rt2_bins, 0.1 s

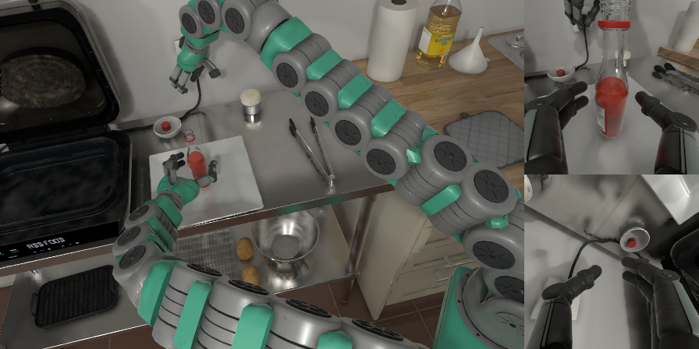R 920 -393 169, 47 -6 -88, 14 99 0, 28, tips 0 -23 145, 12 22 147, -12 23 147. L 780 -206 90, 27 -93 -24, -96 -27 -2, 69, tips 0 44 145, 12 -43 147, -12 -42 146. Camera 303 232 746, 36 -55 -76, -88 -48 -7

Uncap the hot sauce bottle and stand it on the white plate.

0 128 128 128 128 128 128 198 128 128 128 128 128 128 128 128 128 126 132 130 128 128 128 114 128 128 128 128 128 128 128 128 128
